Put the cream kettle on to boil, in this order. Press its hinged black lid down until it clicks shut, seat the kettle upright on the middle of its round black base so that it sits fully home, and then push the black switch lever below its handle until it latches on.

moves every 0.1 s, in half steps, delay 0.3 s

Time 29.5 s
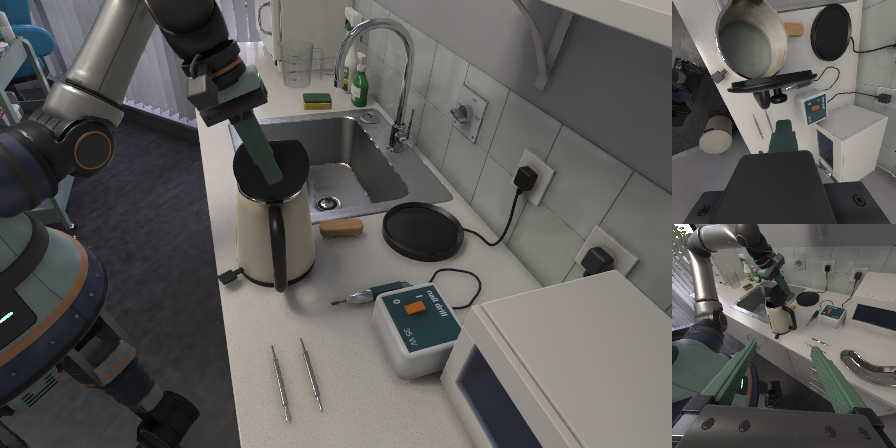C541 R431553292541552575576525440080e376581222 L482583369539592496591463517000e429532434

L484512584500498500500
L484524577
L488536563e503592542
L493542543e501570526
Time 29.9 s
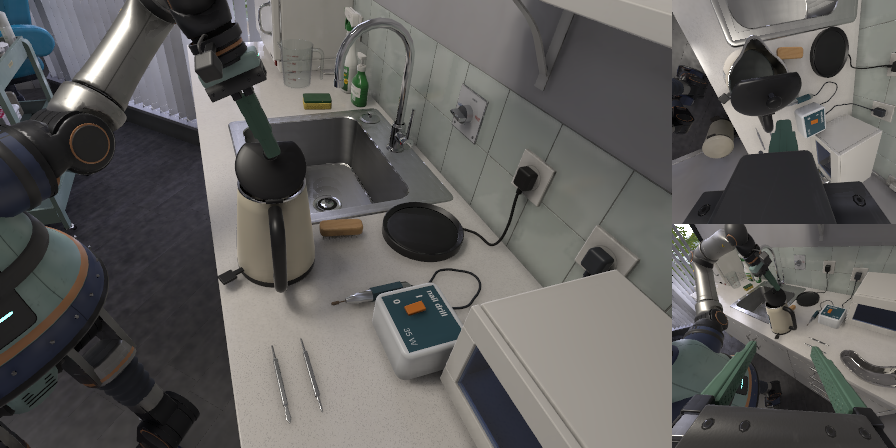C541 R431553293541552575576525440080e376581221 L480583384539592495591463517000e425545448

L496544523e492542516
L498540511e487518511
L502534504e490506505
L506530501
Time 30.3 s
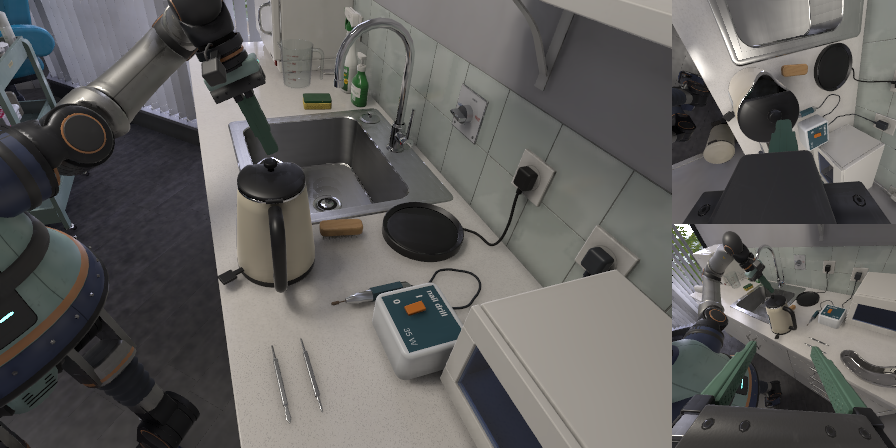C541 R431553293541552575576525440080e376581222 L478591397539592494591462517000e425564458

L507534500
L507532500
hold
hold
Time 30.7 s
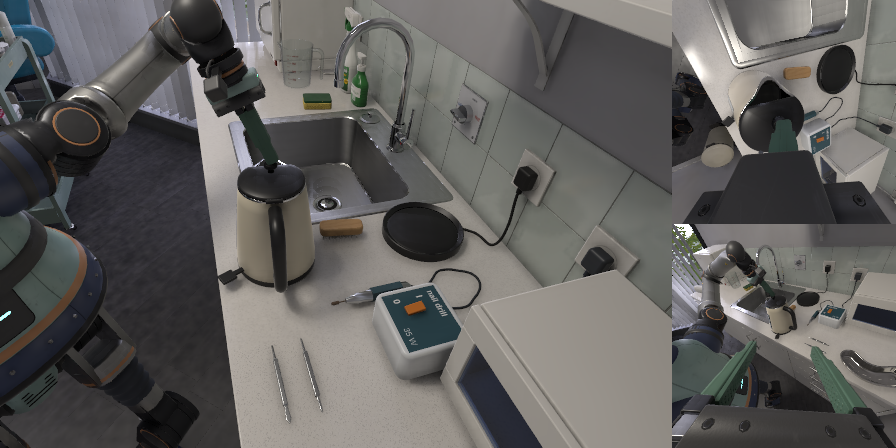C541 R430552292541552575576525440080e376581221 L477596398540591495591461517000e422567460

hold
L504506500
L501484498500500507513
L500468484502498504500e502446480
L496460465506498501500e486404468
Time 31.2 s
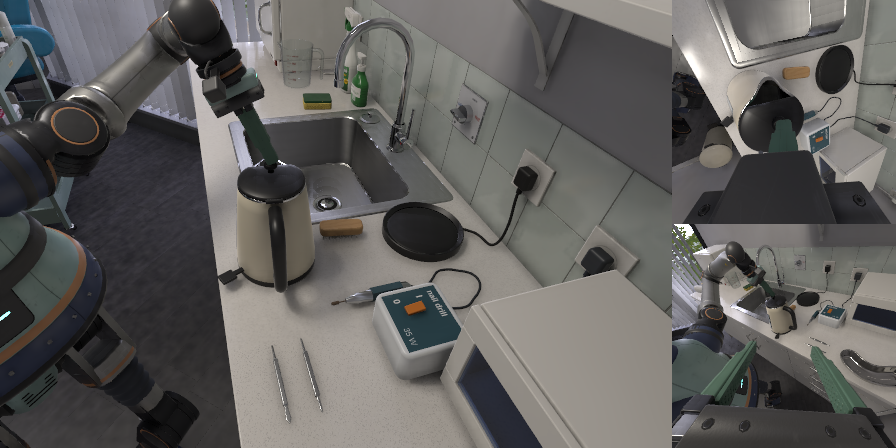C541 R430553292541552575576525440080e376581221 L477596398541591495590460518000e422567460

L494462448508498502524e487390455
L498478429507498504500
L502500412510496506528
L501518405511496504500
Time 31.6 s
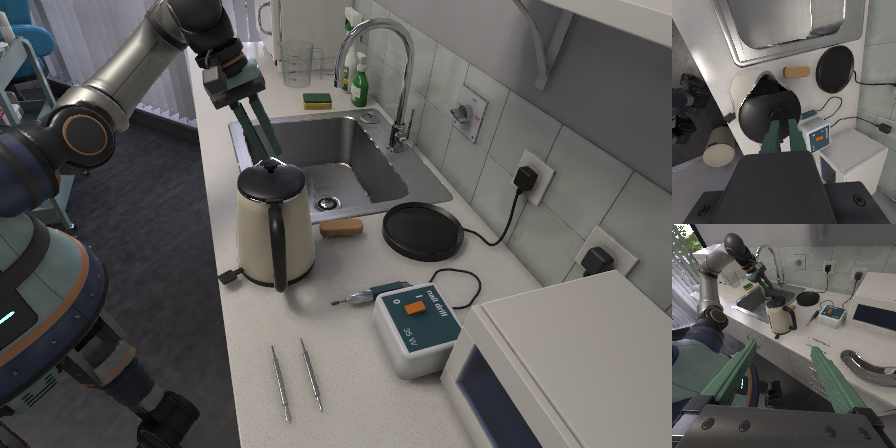C541 R431553293541552574576525440080e376581222 L477592396538592497591463518013e422556456

L502530408510498503500e551446412
L503538437505498503500e556488445
L505538465e545510476
L502524485e524512496
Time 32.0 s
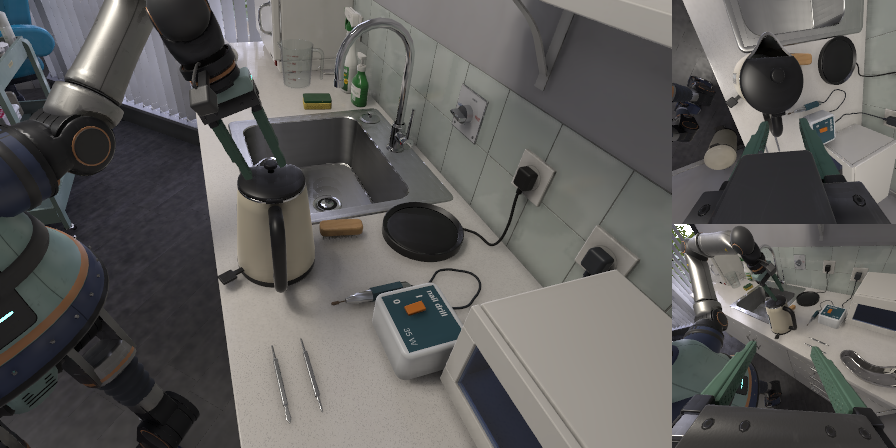C541 R431553293541552574576525440080e376581222 L477589381535594506592465518044e425533438

hold
hold
hold
hold
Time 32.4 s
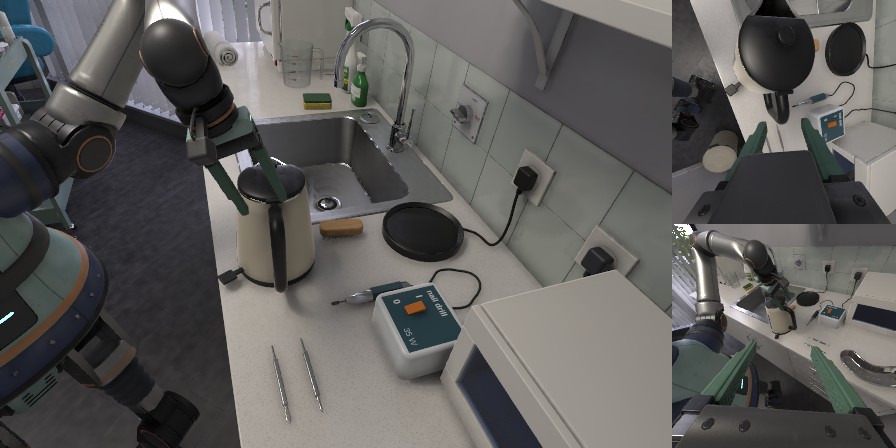C541 R431553293541552574576525440080e376581222 L478596369533594510592466518050e434532429

hold
L509526508503498502500
L520552514508496502500
L526574518511496502500e543524491
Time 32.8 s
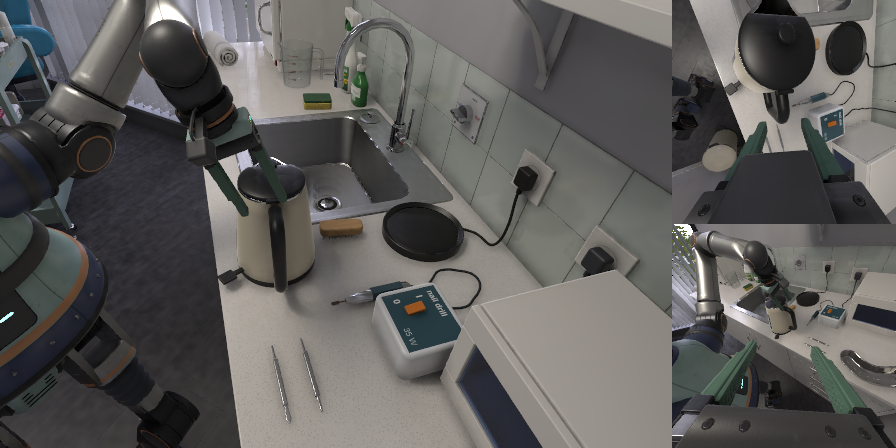C541 R431553293541552575576525440080e376581222 L478596369533594509592466518050e434533430

L529586522513496501500e552530487
L529588522513496501500e545524480
L525578520511496502500
L519562519506498501500
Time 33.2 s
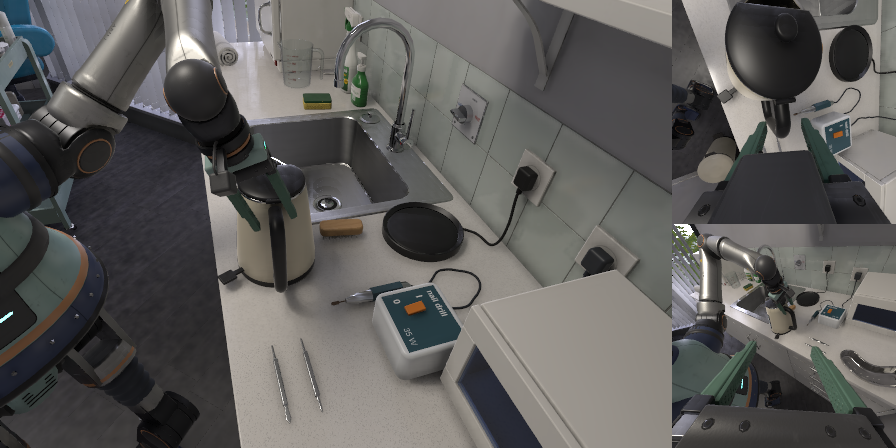C541 R431553293541552575576525440080e376581222 L482608372531594516592466518050e439535428

L514548520503498499500
L506526513
L502508504500500500500
hold
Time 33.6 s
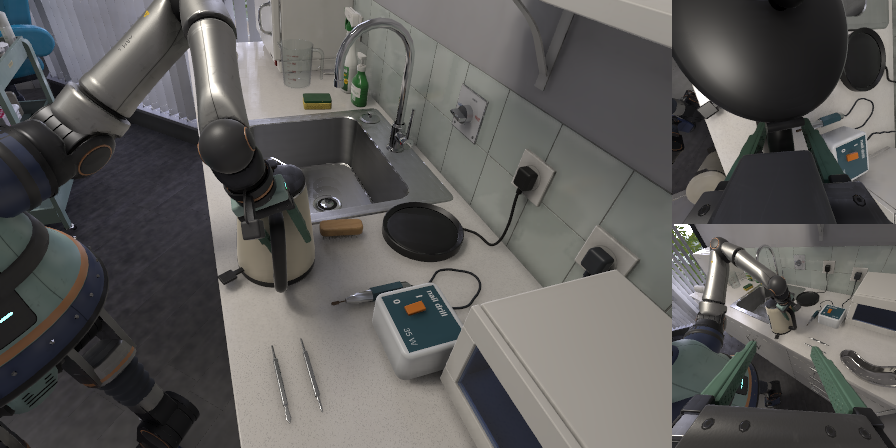C541 R431553293541552575576525440080e376581222 L486624376530593523592466518050e447539424

L500500500500500500460
L500500500500500500460
L500500500500500500460
L500500500500500500465
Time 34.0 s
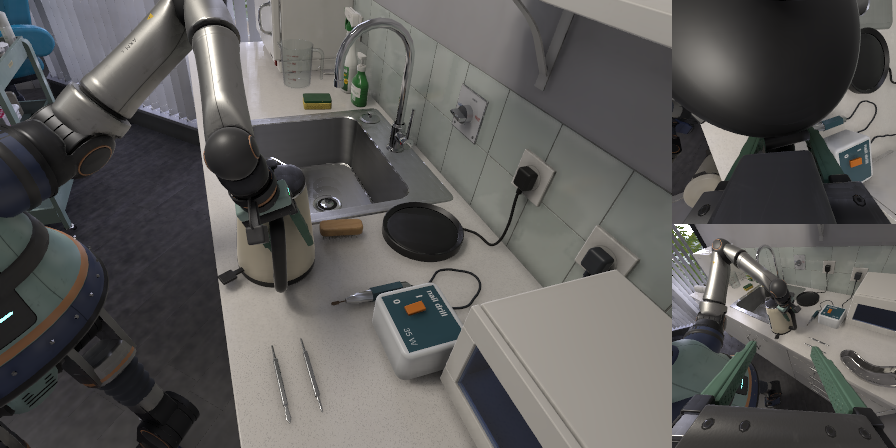C541 R431553293541552575576525440080e376581222 L487626377530593523592466518048e448541424

hold
hold
hold
hold
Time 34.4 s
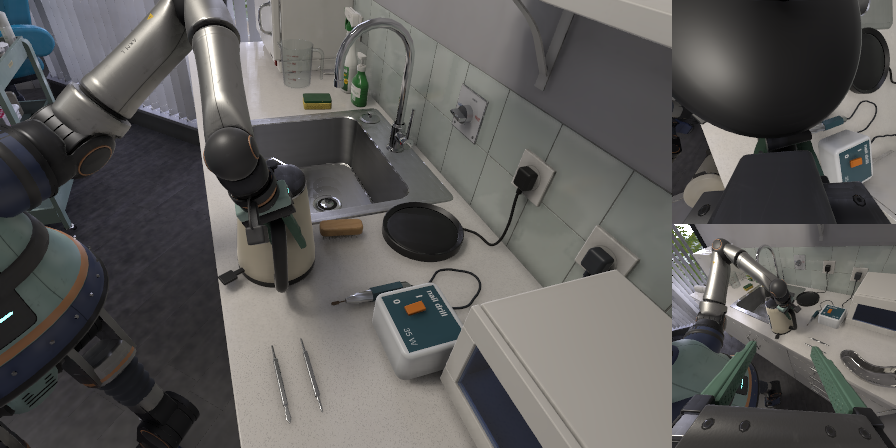C541 R431553293541552575576525440080e376581222 L487626377530593523592466518024e448541424

L504478500502500501500
L508454502504500500500
L519428504504504500500
L528416512509506501500
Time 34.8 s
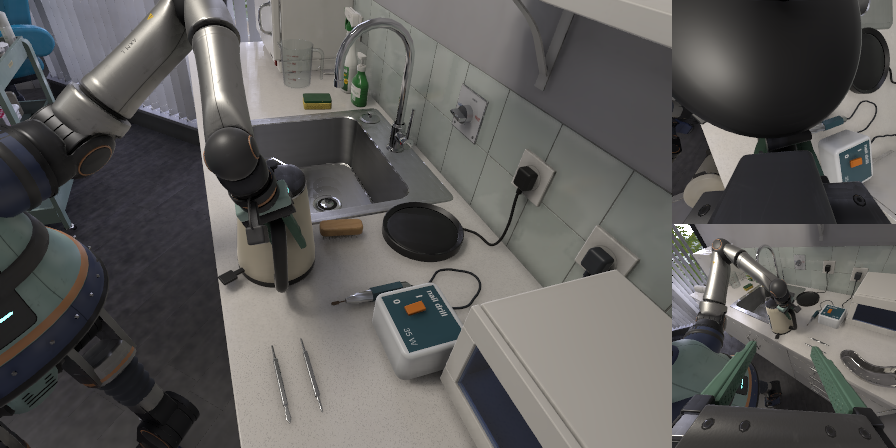C541 R431553293541552575576525440080e376581222 L487626377529593523592466518024e448541424

L551420517509512501500
L577442523507518500500
L595468529507524500500
L599488534506524501500
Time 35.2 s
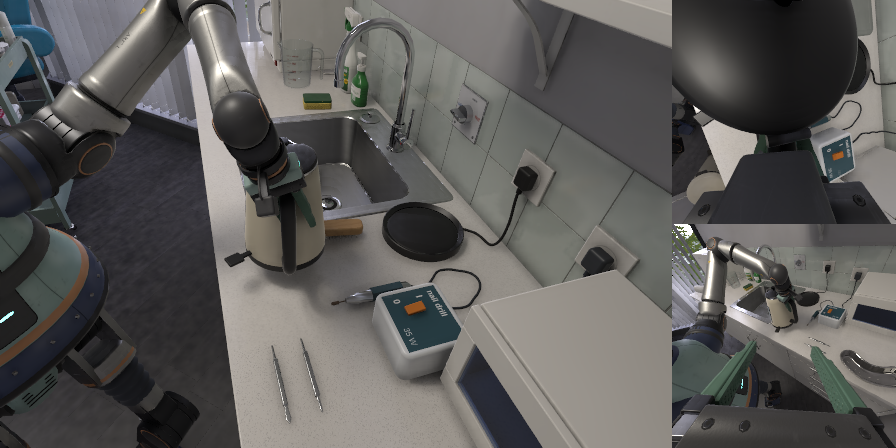C541 R431553293541552575576525440080e376581222 L491615379530593524593466516024e445539426

L601492533506526501500
L600492532505526499500
L601490530505526499500
L601490530507526500500
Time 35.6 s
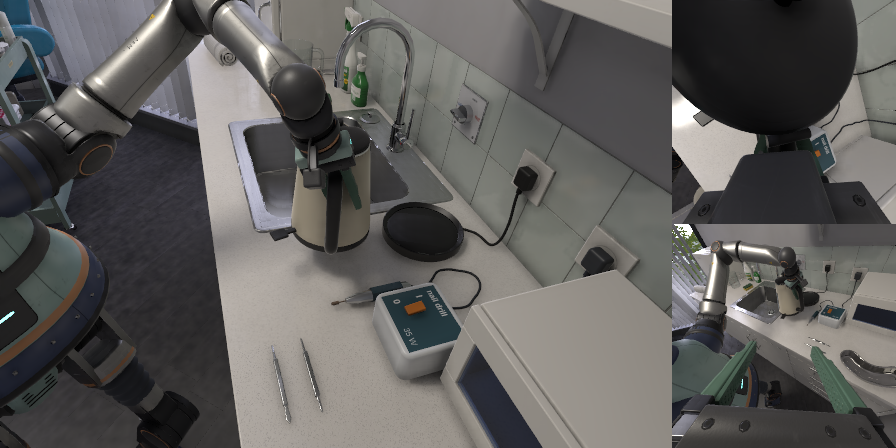C541 R431553293541552574576525440080e376581222 L510608385533592519594466500024e447542428

L602488529507526500500
L598490527505526499500
L587496522507522497500
L573506518507516497500
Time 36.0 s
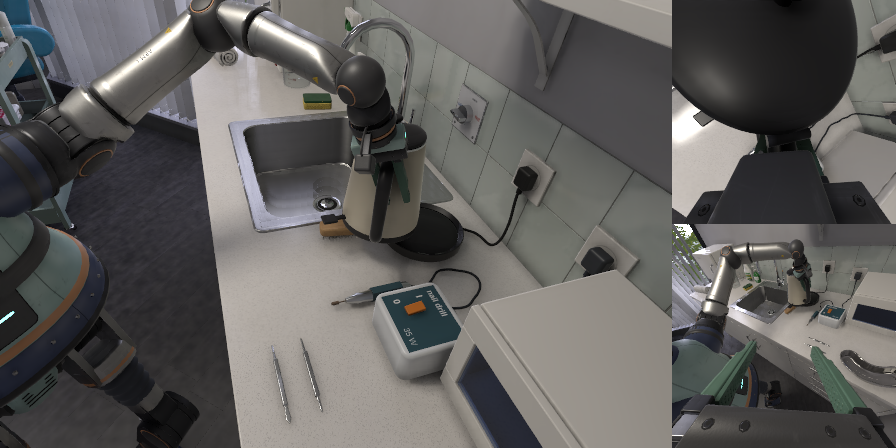C541 R431553293541552574576525440080e376581222 L535609393537592511592466480024e453548426

L551514512507510497500
L532516505
L513506501
hold
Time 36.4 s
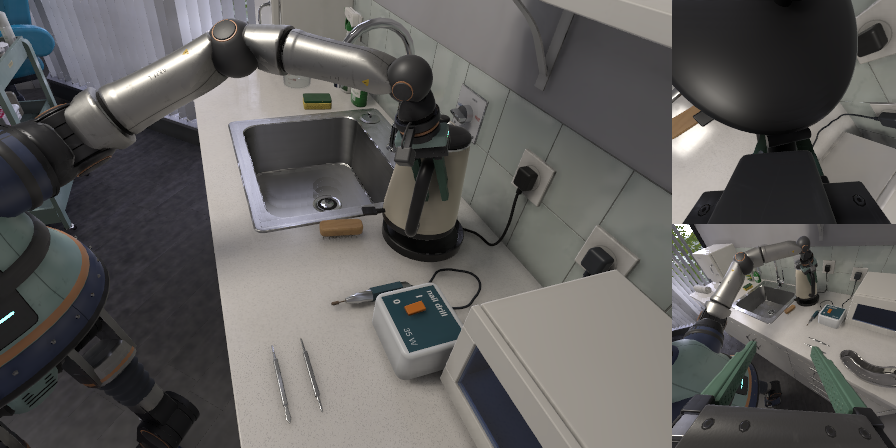C541 R431553293541552574576525440080e376581222 L551611398538592506588466468024e461555418

hold
L498488499508500498500
L498490499510500499500
hold
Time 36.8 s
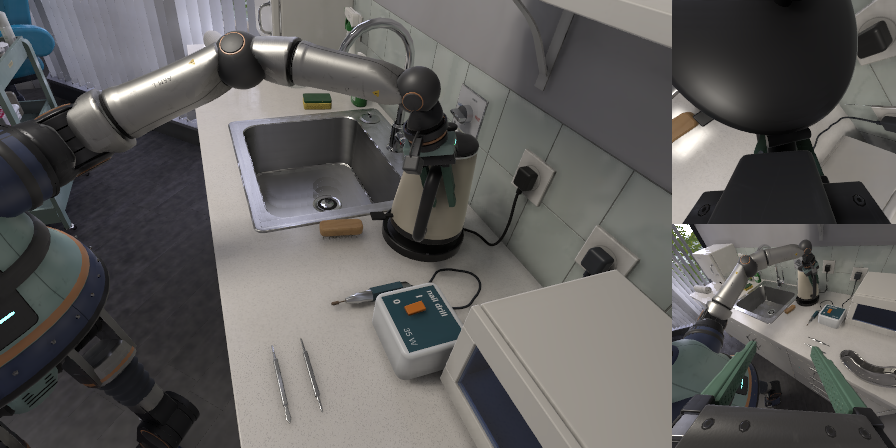C541 R431553293541552574576525440080e376581222 L556615399539592505587465466024e464558415

L497488501508500498500
hold
hold
hold
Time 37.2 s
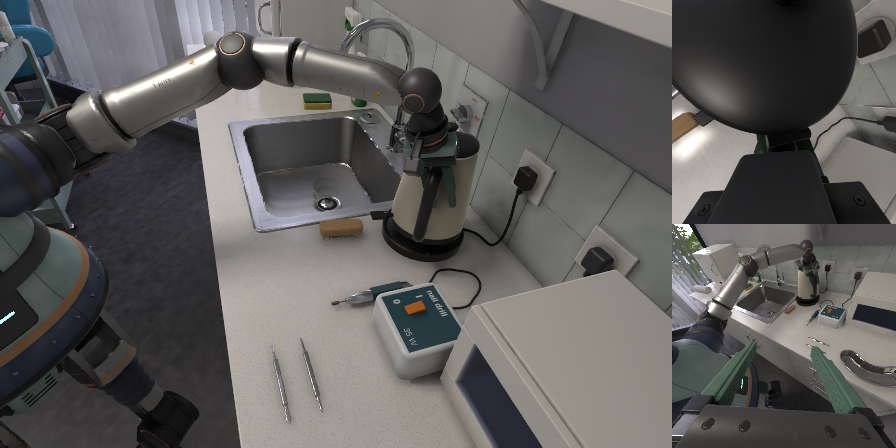C541 R431553293541552574576525440080e376581222 L556615399538592507588466466024e464558414

hold
L496488500
L496486500
L496486500
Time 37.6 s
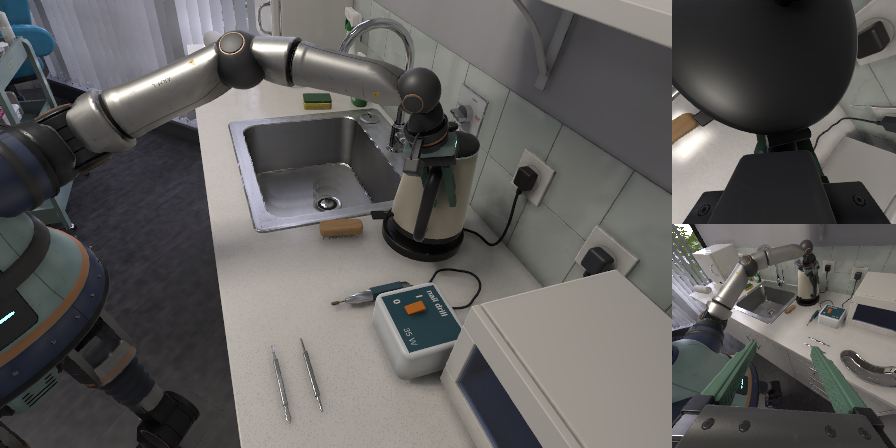C541 R431553293541552575576525440080e376581222 L556615399539592507587466465024e464558414

hold
hold
hold
L495502501508500498500
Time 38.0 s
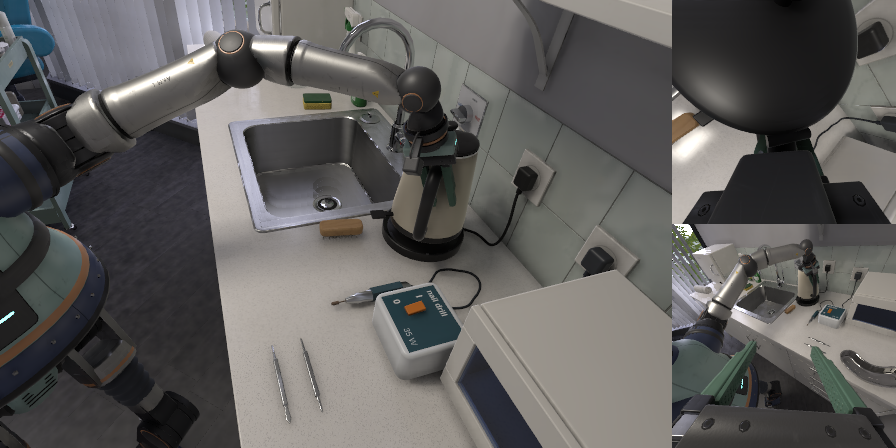C541 R431553293541552575576525440080e376581222 L556614399539592507587466465024e464558414

L495512501
L493518503
L496514502
L496512502
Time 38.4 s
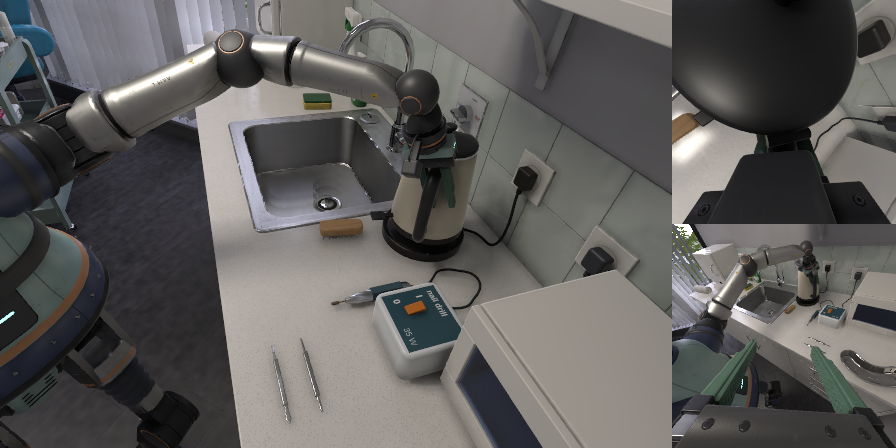C541 R431553293541552575576525440080e376581222 L556615399539592508587465465024e464558415

L497508498
L495502497502500501500
L493498496498500503500
L495498497
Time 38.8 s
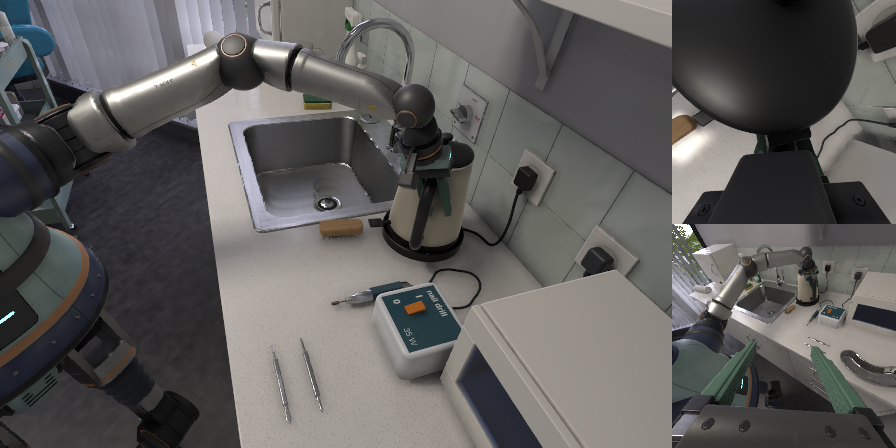C541 R431553293541552574576525440080e376581222 L555621399539592508587466465024e464559416

hold
L497498498498500503500
hold
hold
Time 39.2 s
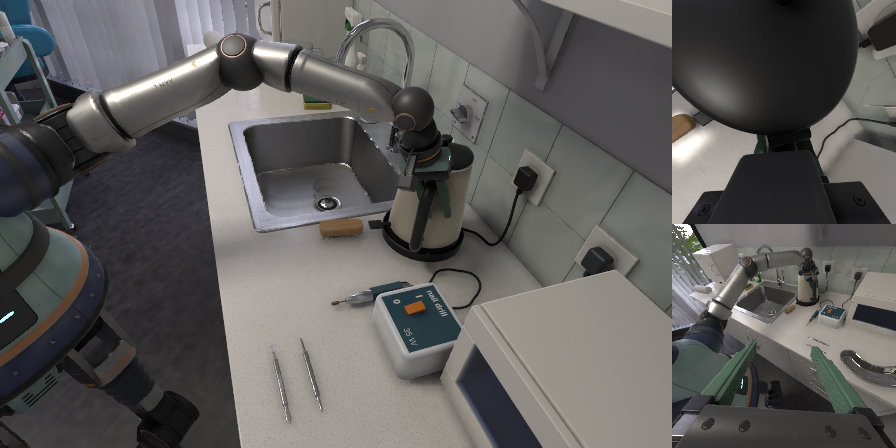C541 R431553293541552575576525440080e376581222 L555622399539592508587465465024e464560416

L498504499493500503530
hold
hold
hold
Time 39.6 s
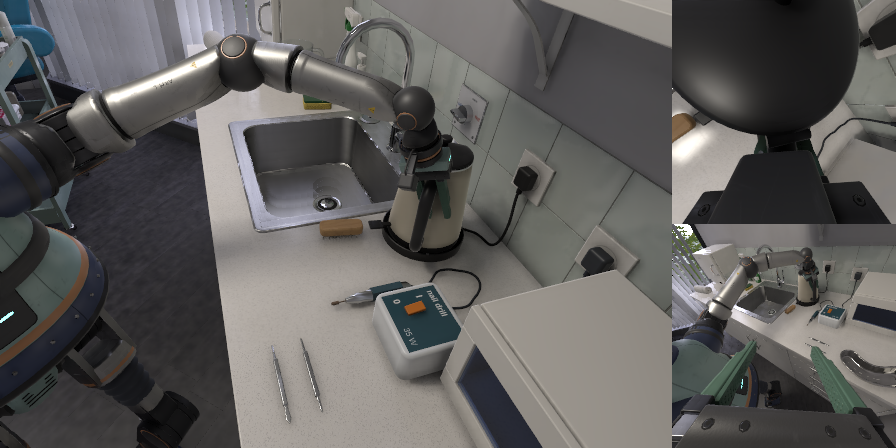C541 R431553293541552575576525440080e376581222 L555622399539592507587466465024e464560416

hold
hold
L497498501
L489480496e490492513
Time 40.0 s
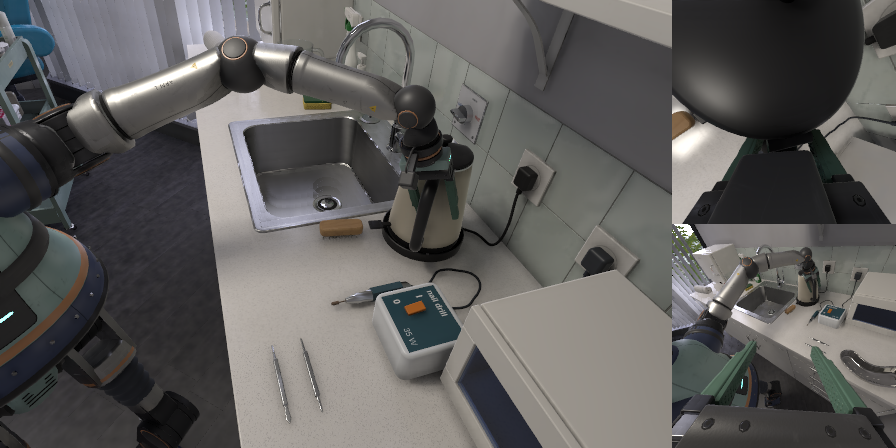C541 R431553293541552575576525440080e376581222 L555622399538592505588466466054e465561416

L478458487e485480517
L463442473502502501500
L450436458504506500500
L440446445507510500500
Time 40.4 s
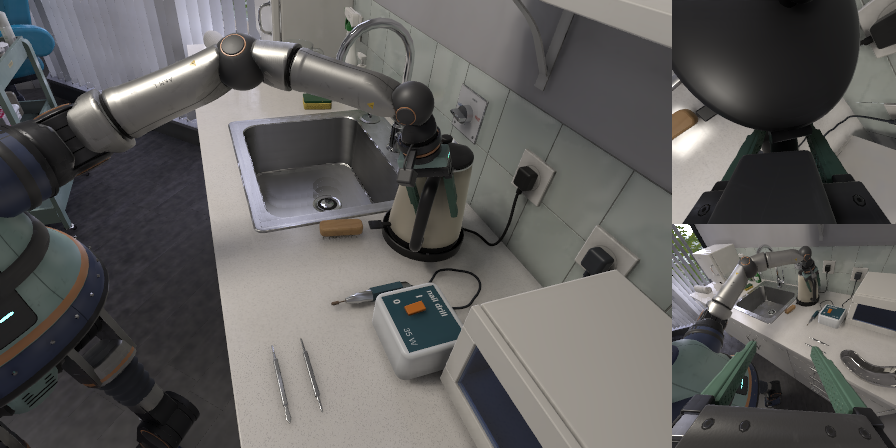C541 R431553293541552575576525440080e376581222 L554619398538592505588466466054e464560417

L436462443512514500496
L442490468515522502500
L449514500519526504496
L457530525520528502500
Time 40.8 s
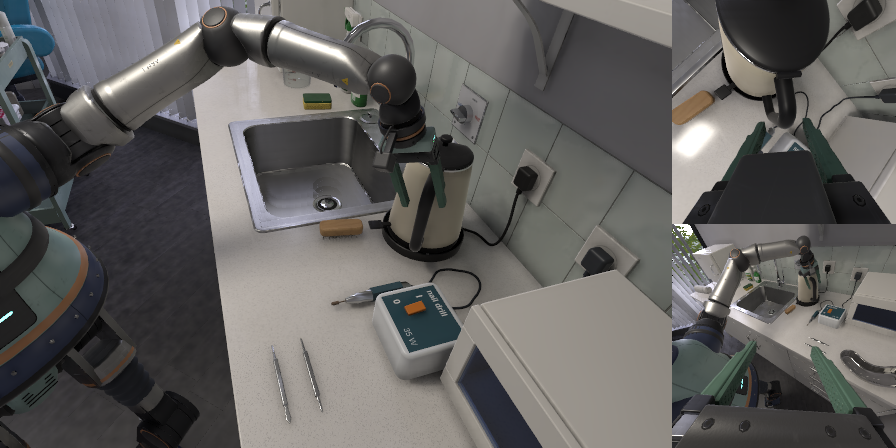C541 R431553293541552575576525440080e376581221 L542608388538592506586467460054e459552420

L465536535520528502487
L473542545520528502500e486522543
L481546554521528503483e488530544
L485550563522528502500
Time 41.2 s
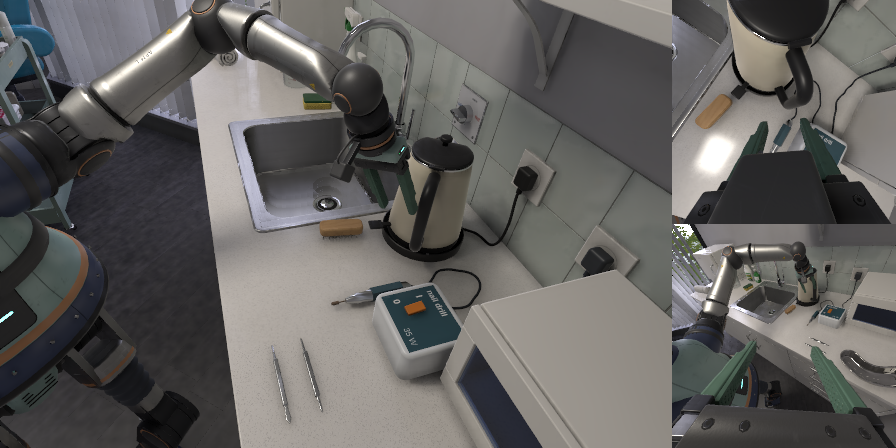C541 R431553293541552575576525440080e376581221 L532611389539591511576475440042e454548425

L490548567521528501484
L491548565520528502500
L492548563520526502488
L493542554518522501500
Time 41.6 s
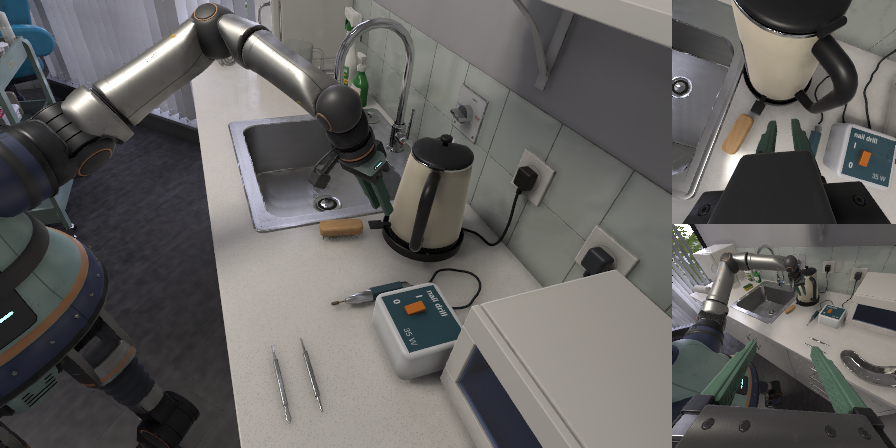C541 R431553293541552575576525440080e376581221 L528619399540590516564485425021e451554435

L494530541513516501500
L497516521
L499504506502502501500
hold
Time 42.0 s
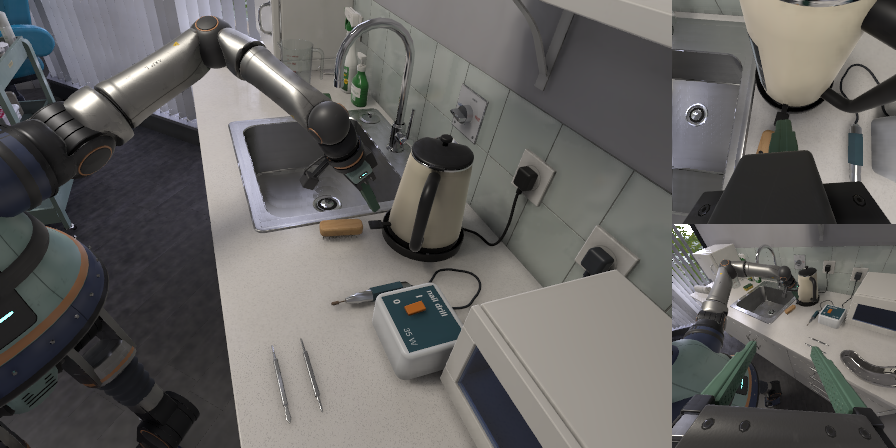C541 R431553293541552575576525440080e376581221 L526630412543588521546498411000e447561443

hold
hold
hold
L502502501
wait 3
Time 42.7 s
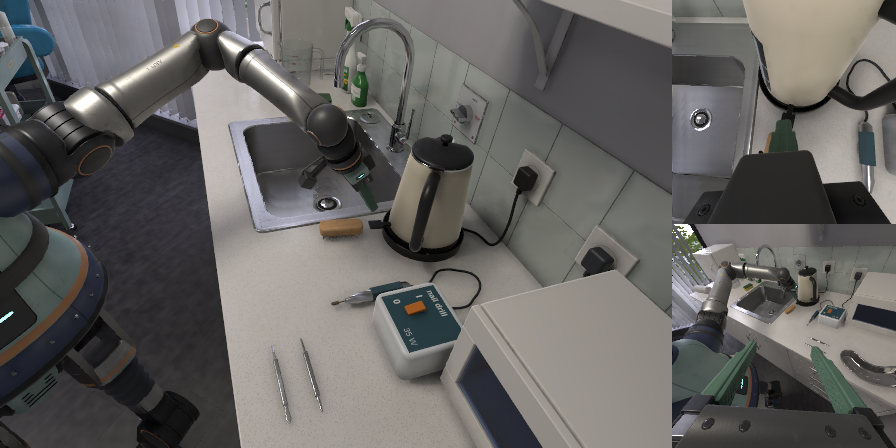C541 R431553293541552575576525440080e376581222 L526631414543588521545500410000e446563445

L508518498
L515534495
L516538496
L511534497
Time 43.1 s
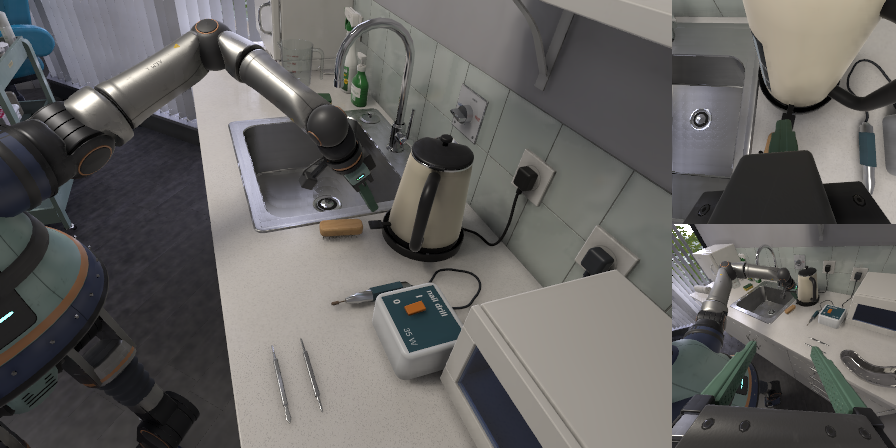C541 R431553293541552575576525440080e376581222 L526632414543588521545500410000e446563445

L505530499
L503526499
L500524500
L500522500
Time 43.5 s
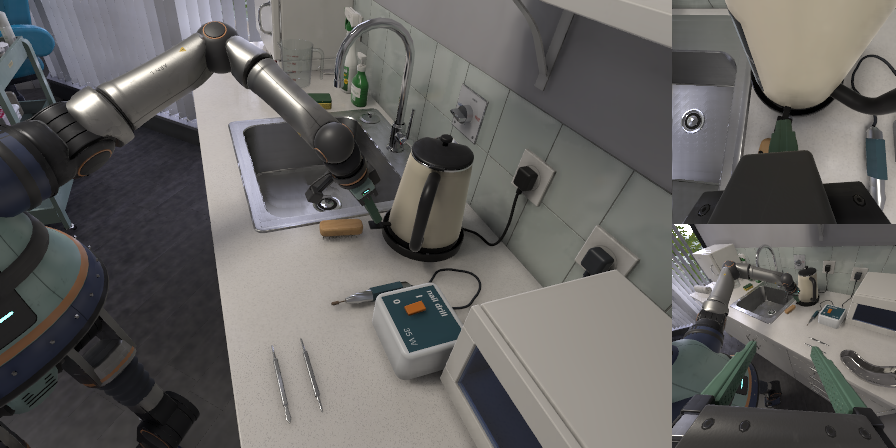C541 R431553293541552575576525440080e376581222 L529640414543588521545500411000e449563441

L500516500
hold
hold
hold
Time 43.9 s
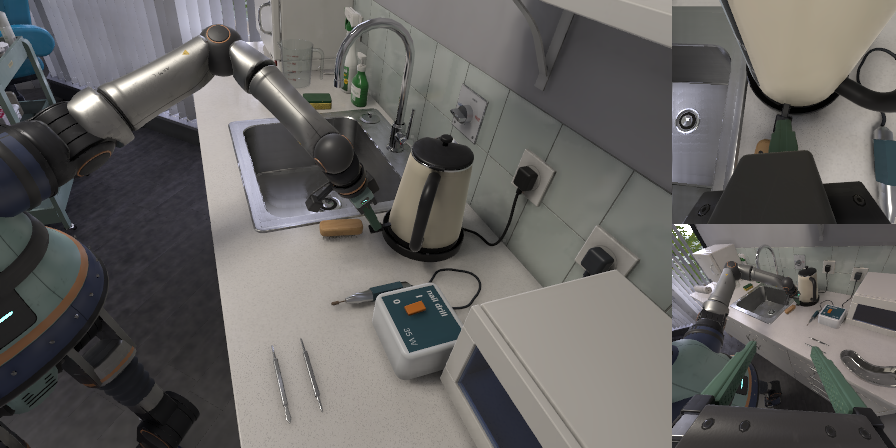C541 R431553293541552575576525440080e376581222 L529644414543588521545500411000e451564440

L495486497
L485464493500500500515
L472440488e475494522
L461428483500500500540e471494525
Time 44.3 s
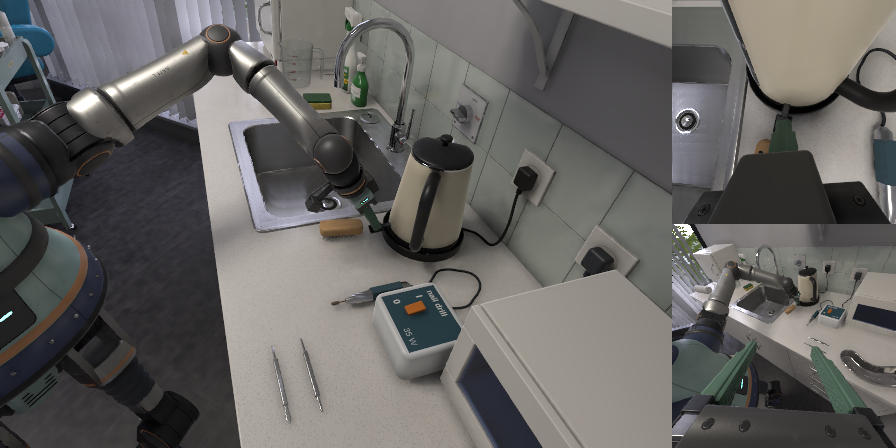C541 R431553293541552575576525440080e376581221 L529644414543588522545500411000e451564440

L453424481e472496523
L450426479502500501540
L450428479502500501538
L451432480500500500540
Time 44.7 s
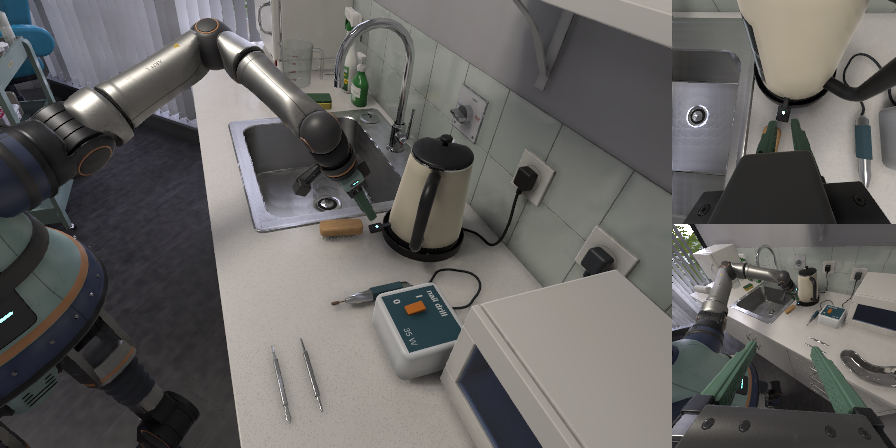C541 R431553293541552575576525440080e376581222 L522631410544587521544499410025e446562444

L460446485500500500533
L471462490
L485480493
hold
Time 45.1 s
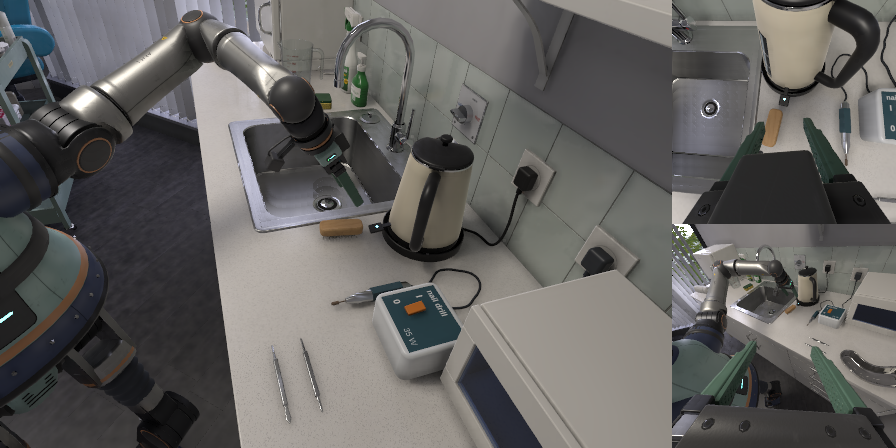C541 R431553293541552575576525440080e376581222 L513617406544587521544500410056e441560448

hold
L502500501
hold
hold
